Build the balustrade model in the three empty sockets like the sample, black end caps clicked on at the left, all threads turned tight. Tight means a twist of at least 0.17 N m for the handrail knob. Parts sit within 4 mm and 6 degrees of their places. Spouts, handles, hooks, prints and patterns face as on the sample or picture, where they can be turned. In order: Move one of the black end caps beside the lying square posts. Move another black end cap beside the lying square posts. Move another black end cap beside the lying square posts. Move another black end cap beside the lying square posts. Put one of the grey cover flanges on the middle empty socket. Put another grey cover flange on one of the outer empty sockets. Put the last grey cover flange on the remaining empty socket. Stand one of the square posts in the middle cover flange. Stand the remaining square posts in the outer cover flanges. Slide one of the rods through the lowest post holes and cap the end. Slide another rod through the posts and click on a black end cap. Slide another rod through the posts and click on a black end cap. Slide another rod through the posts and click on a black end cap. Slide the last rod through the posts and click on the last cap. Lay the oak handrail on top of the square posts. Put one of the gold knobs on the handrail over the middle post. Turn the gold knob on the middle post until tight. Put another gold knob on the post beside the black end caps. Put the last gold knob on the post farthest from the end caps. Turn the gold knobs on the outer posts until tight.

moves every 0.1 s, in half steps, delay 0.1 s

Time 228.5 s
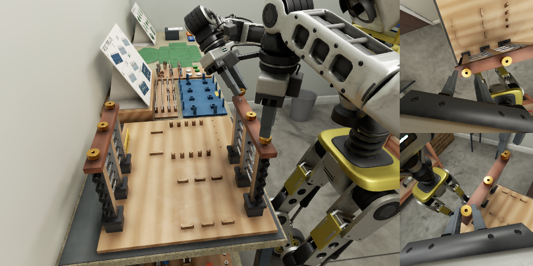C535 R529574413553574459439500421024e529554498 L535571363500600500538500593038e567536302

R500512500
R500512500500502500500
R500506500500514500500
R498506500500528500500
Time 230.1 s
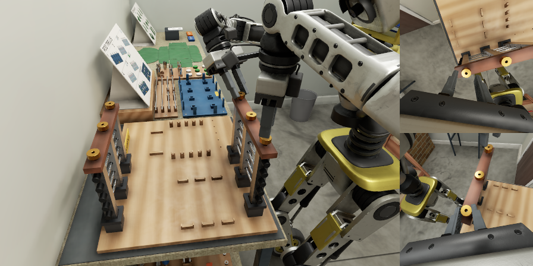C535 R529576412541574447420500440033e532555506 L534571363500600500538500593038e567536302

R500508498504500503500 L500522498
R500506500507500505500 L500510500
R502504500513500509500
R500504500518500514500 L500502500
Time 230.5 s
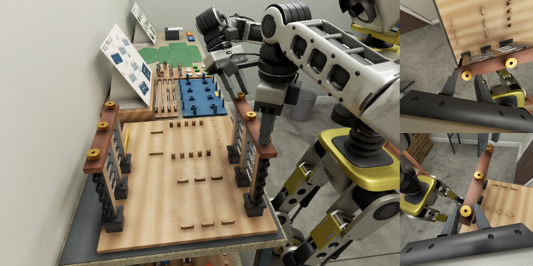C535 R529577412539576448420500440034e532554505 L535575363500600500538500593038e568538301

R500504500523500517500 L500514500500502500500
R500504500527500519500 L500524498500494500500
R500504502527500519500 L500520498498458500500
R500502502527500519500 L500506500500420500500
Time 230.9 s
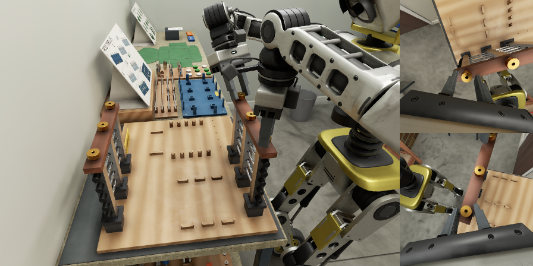C535 R529577412529587461420500440034e530548501 L535577363500600500537500593038e568539301

R500502502526500521500e495454464 L500498502500400502500
R498502500526500521500 L502500500500394500500
R498502502527500519500 L502500500500394500500e508482502
R498500502527500519500 L500500500500396500500
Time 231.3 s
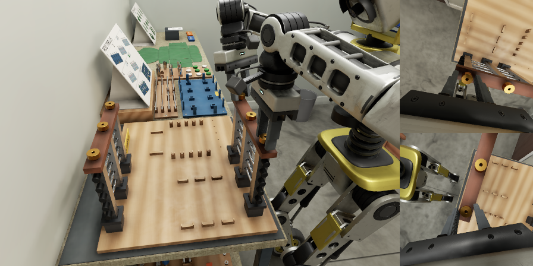C535 R528578413515597480420500440034e529539494 L535578363500600500472500596038e568537301

R500500502523500517500 L500498500500396500500
R500500500518500514500 L500500500500394500500
R500500502513500509500 L500500500500394500500
R500500502507494505500 L500500500500402500500e508482502
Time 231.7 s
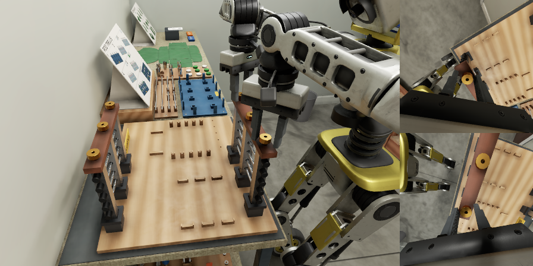C535 R528578413503600496420500440034e529533486 L535578363500600500413500549038e570534301

R500500500504462503500 L500500500500438500500
R500500500502426502500 L500500500500476500480
R500500500500408500500
R500500500500404500500e494516499 L500500500500508500500
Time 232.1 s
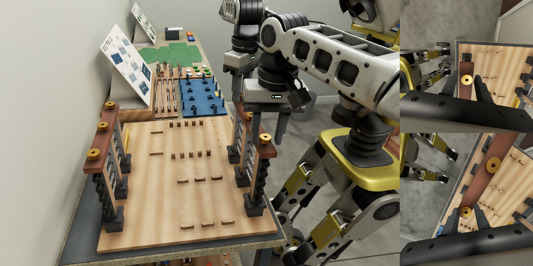C535 R528578413500600500439500421034e528534484 L535578363500600500400500504038e571532301

R500500500500404500500 L500500500500544500500
R500500500500404500500 L500500500500582500500
R500500500500406498500 L500500500500602500491
R500500500500406500500e502496500 L500500500500606500500
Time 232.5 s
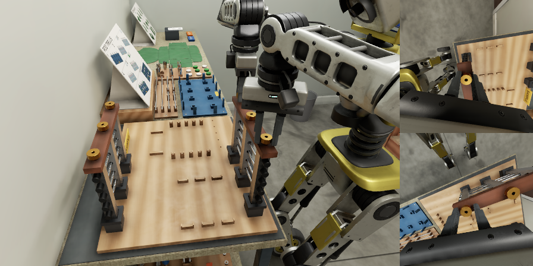C535 R528578413500600500505500400034e527538484 L535578363500600500406500534024e570533301

R500500500500404500500e504490503 L500500500500606500500e496510499
R500500500500404500500 L500500500500606500500
R500500500500404500500 L500500500500606500500
R500500500500412500500 L500500500500606498500
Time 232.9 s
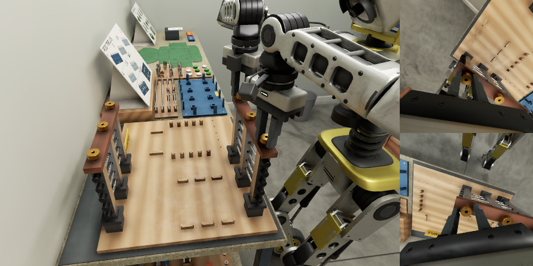C535 R528578413500600500568500426034e526538484 L535578363500600499456500590024e569536301

R502500500500444500500 L502500500500606498500
R500500498500478500484 L502500500500606500500
L502500498500606500500e498510500
R500500500500508500500e502492500 L500500498500606498500
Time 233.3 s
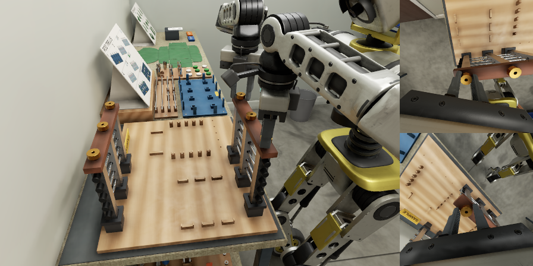C535 R528578413500600500592500461024e526541483 L535578363499600500532501595024e567540301

R500500500500546500500e505484505 L500500498500606498500
R500500500500586500492 L500500500500606498500
R500500500500606500500 L502500500500606500500
R500500500500608500500 L502500500500606500500e502494500
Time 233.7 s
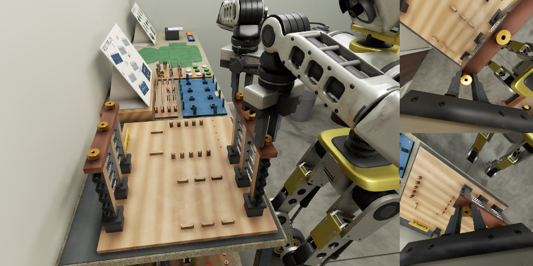C535 R528578413500600500576500435023e526539483 L535578363499600500589501546024e567542301

R500500500500608500500 L502500500498606500500
R500500498500610500500 L500500500498606500500
R500500498500610500500e509474504 L500500498498606498500e498506502
R500500498500608500500 L500500498500606498500e504490501
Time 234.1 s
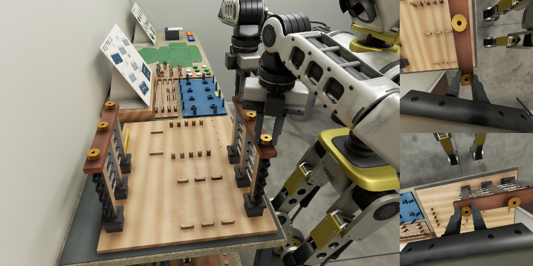C535 R528578413500600500506500400023e528535484 L535578363499600500596501471024e566543301

R500500500500608500500 L500500498500606500500
R500500500498610500500 L500500498498606500500
R500500500498610500500 L500500500498606500500e498498502
R500500498500610500500 L500500500498604500500e502490500
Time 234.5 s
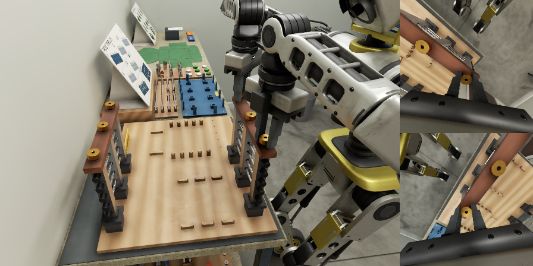C535 R528578413500600500433500426023e530530485 L535578363499600501548501412024e566543300

R500500498500610500500 L500500498498604500500
R500500498500608500500e516472501 L500500498498606500500e494508501
R500500500498608500500 L500500500498606500500
R500500500498610500500 L500500500498600500500
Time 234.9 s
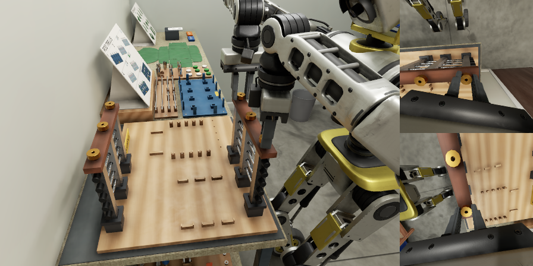C535 R528578413500600500400500496023e532524485 L535578363500600501474501404024e566543300

R500500500500610500500 L500500500498564500500
R500500500500610500500e517468495 L500500500498524500510
R500500500500608500500
R500500500500608500500 L500500500500492500500
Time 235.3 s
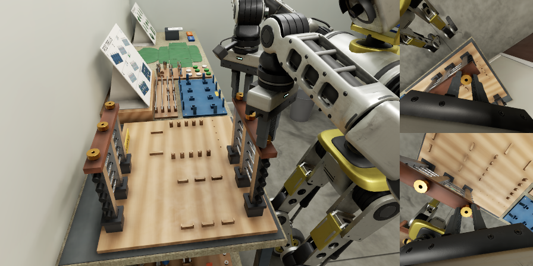C535 R528578413500600500428500569023e536518485 L535578363500600500432500426030e565545301

R500500498500610500500 L500500500500456500500
R500500498500610500500e524466492 L500500500500414500500e509484498
R500500500498608500500 L500500500500394500500
R500500500498608500500 L500500498500390500500
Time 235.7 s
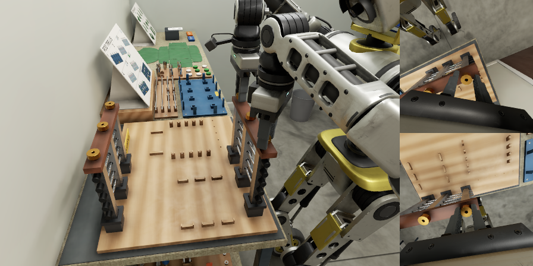C535 R528578413499600501499499600023e540512483 L535578363500600500458500409034e566544301

R500500500498610500500 L500500500500390500500
R500500498500610500500 L500500500500390500500e509482498
R500500498500608500500 L500500500500390500500
R500500500500602500500e532466482 L498500498500390500500
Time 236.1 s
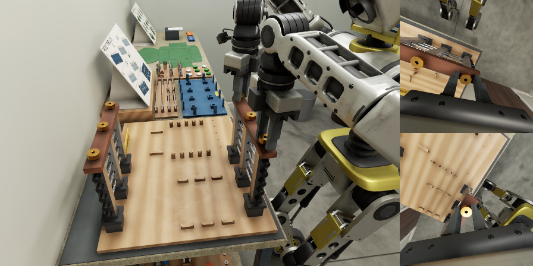C535 R528578413500600501571500571023e545505481 L535578363500600500536500407034e567541301

R500500500500566500500 L498500500502390500500
R500500500500524500510 L500498500502390500500
L500500500500390500500e508482500
L500500500500396500500
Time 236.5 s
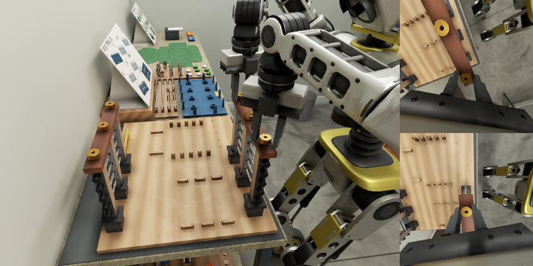C535 R528578413500600501596500529033e550501478 L535578363500600501592500461034e568538300

L500500500500434500500
L500500500500474500500
hold
hold
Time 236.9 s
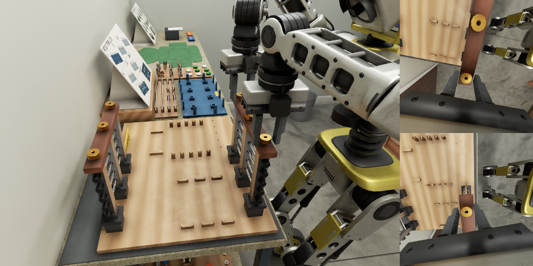C535 R528578413500600501596500530033e549501478 L535578363500600500599500511034e569536300

R500500500500456500500 L500500500500458500500
R500500500500412500500 L500500500500412500500
R500500502500392500500 L500500500500392500500e510480502
R500500500500390500500 L500500500500390500500
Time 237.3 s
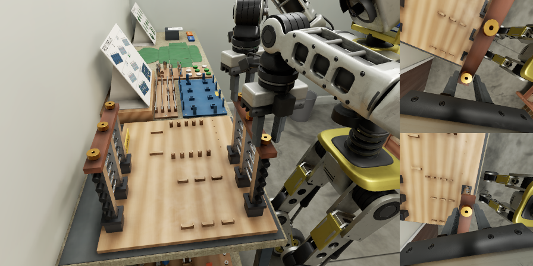C535 R528578413500600501582500557033e547503480 L535578363500600500592500540034e570535300

R500500500500390500500 L502500500500390500500
R500500500500390500500 L500500500500390500500
R500500500500390500500e478530510 L500500500500390500500e507480503
R500500500500390500500 L500500500500390500500
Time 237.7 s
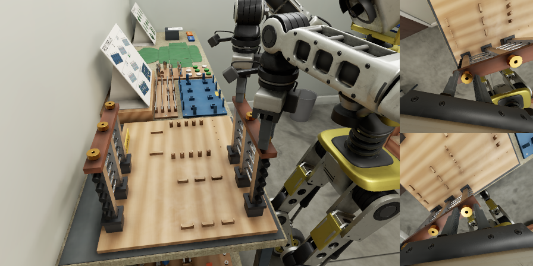C535 R528578413500600500516500599033e541511483 L535578363500600500535500594034e571531301

R500500500500390500500 L500500500500390500500
R500502500500390500500e482528507 L500500500500390500500
R500502500500390500500 L500500500500388500500
R500500500500390500500 L500500500500388500500e509478506
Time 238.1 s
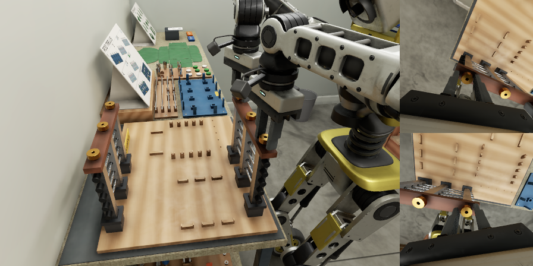C535 R528578413499600500440500580033e536517485 L535578363500600500457500590034e573528302

R500500500500390500500 L500500500500390500500
R500500500500390500500 L500500500500398500500
R500500500500390498500 L500500500500434500500
R500500500500390500500e488524498 L500500500500476500484
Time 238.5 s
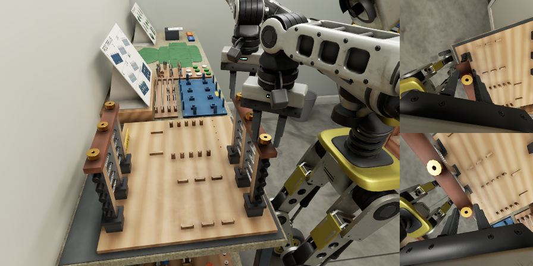C535 R528578413499600500401499512033e533524485 L535578363500600500405500532034e575524303

R500500500500390500500
R500500498500390500500 L500500500500508500500
R500500498500390500500e491522496 L500500500500544500500
R500500500500390500500 L500500500500586498492e494512497
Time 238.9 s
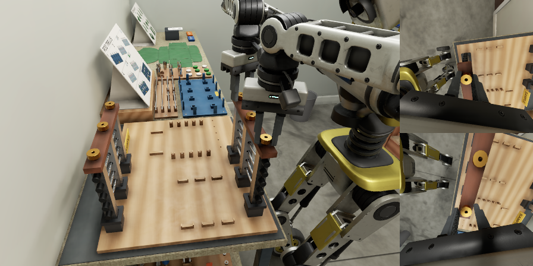C535 R528578413500600500423500436033e530529485 L535578363500600500403500524024e575524303

R500500500500390500500 L500500500500606500500
R500500500500390500500 L502500500500610500500
R500500500500390500500 L502500498500610500500
R500500500500390500500e493518497 L500500500500610498500e493514497
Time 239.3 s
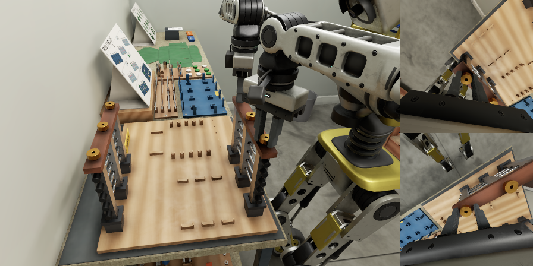C535 R528578413500600500492500400033e528534484 L535578363500600500441500580024e573527302

R500502500500390500500 L500500500500610498500
R502500500500396500500 L502500500500610500500
R502500500500434500500 L502500498500610500500
R500500500500476500484 L500500498500612500500e494514499
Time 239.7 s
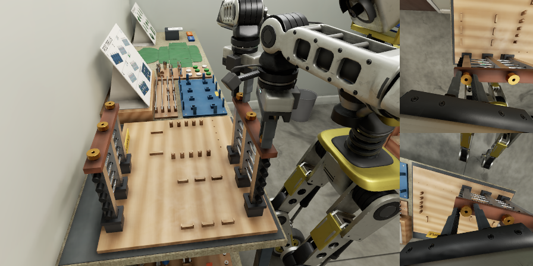C535 R528578413501600500565499424033e526539484 L535578363500600500517500599024e572531301

R500500500500496500500 L500500500498612500500
R500500500500508500500 L500500500498610500500
R500500500500546500500 L500500500500610500500
R500500498502586500500e507478503 L500500498500610500500e494512499
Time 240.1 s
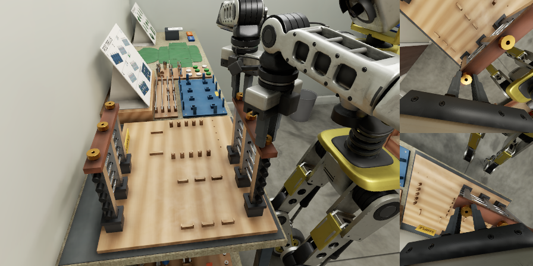C535 R528578413501600500572499431024e526539484 L535578363499600500583501556024e570534301

R500500498502606500492 L500500498500610500500
R500500500500610500500 L500500500500610500500
R500500500500610500500 L500500500498610500500
R500500500500610500500e509476504 L500500500498610500500e494510501
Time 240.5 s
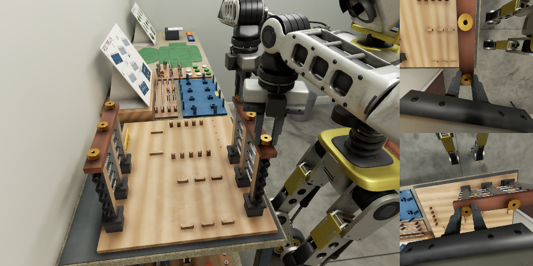C535 R528578413500600500511500401024e528535484 L535578363499600501598501479024e569538300

R500500500500610500500 L500500500500610500500
R500500500500610500500 L500500498500612500500
R500500500500610500500e512474502 L500500498500612500500
R500500500500610500500 L500500500498610500500e493508503
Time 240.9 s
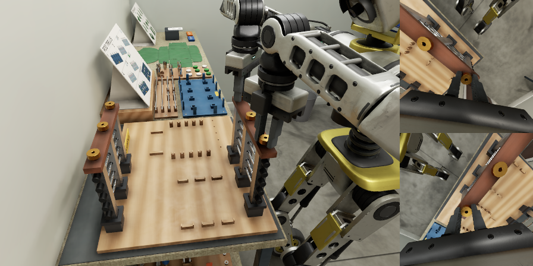C535 R528578413500600500436500423024e529530485 L535578363500600501553501415024e567541300

R500500498500610500500 L500500500498610500500
R500500498498610500500 L500500500498610500500
R500500498498610500500 L500500498500610500500
R500500500498612500500e516470499 L500500498500604500500e496510501
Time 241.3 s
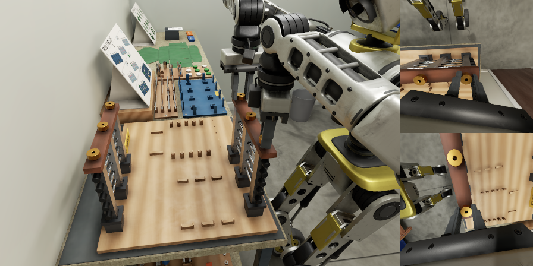C535 R528578413499600500400499493024e532525485 L535579363500600500475500403024e566543301

R500500500500612500500 L500500500498566500500
R500500500500610500500 L500500500498524500510
R500500500500610500500
R500500500498610500500e519470496 L500500500500492500500
